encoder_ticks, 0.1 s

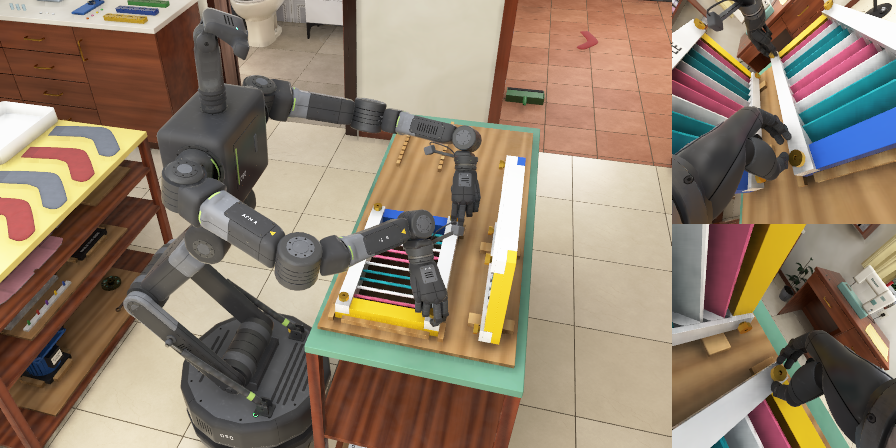R joints 79 21 -86 71 43 -97 108, 610 -190 74, 0 0 -100, 52 -85 0, 28, tips 15 25 124, 24 68 125, 6 68 125, -10 40 66, -22 39 60. L joints 73 27 -62 47 100 -75 -71, 617 178 84, 3 -2 -100, -15 99 -3, 16, tips 7 -37 120, 24 -68 125, 7 -69 125, -10 -40 66, -21 -39 59. Torso joints 291. Base. Camera 705 -1220 1171, -24 74 -63, 96 28 -3
2951,2290,1070,2855,2540,947,3273,28,15,25,124,24,68,125,6,68,125,-10,40,66,-22,39,60,2880,2351,1342,2578,3189,1193,1240,16,7,-37,120,24,-68,125,7,-69,125,-10,-40,66,-21,-39,59,291,0,0,2048

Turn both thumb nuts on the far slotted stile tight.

2952,2289,1070,2858,2540,944,3275,28,15,25,124,24,68,125,6,67,125,-10,40,65,-21,39,60,2871,2370,1339,2593,3184,1189,1254,59,32,7,122,24,-68,125,7,-69,125,-10,-40,65,-21,-39,59,291,0,0,2048
